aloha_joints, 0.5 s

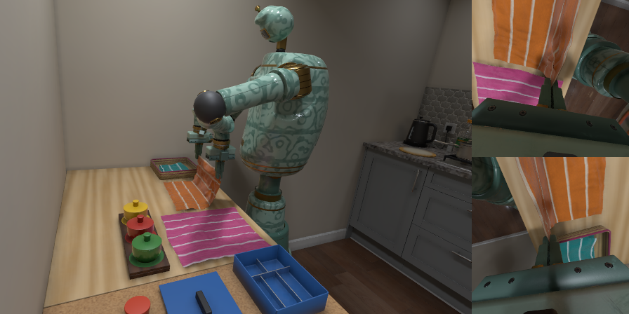R joints 30 34 -55 119 89 -130 1, 329 -156 135, 0 -1 -100, 95 31 0, 2. L joints 77 26 -117 127 83 -87 63, 244 90 134, -1 -1 -100, -95 -32 1, 2. Torso joints 452. Base. Camera 352 1169 537, -15 -95 -28, -99 13 10
[1.336, 0.456, -2.037, 2.220, 1.443, -1.519, 1.106, 0.02, 0.523, 0.596, -0.954, 2.070, 1.559, -2.269, 0.022, 0.02, 0.452, 0.000, 0.000, 0.000]

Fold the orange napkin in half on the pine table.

[1.332, 0.488, -2.027, 2.193, 1.446, -1.485, 1.035, 0.00, 0.541, 0.569, -0.954, 2.018, 1.561, -2.264, -0.003, 0.00, 0.452, 0.000, 0.000, 0.000]
